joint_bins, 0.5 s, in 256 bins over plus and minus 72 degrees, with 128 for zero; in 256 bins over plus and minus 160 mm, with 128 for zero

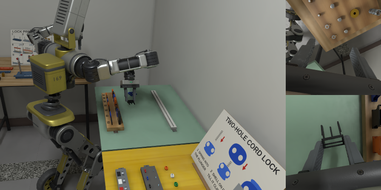R joints 104 34 -123 110 -79 90 5, 340 -213 62, -28 -38 -88, -89 44 9, 41. L joints 88 78 -68 103 -85 110 -54, 381 410 223, 0 0 -100, 98 17 0, 70. Torso joints 333. Base. Camera -660 -1143 790, 69 57 -45, 66 -74 7

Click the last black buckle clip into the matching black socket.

124 162 144 144 145 122 48 71 128 128 128 128 128 128 128 161 128 128 128 128
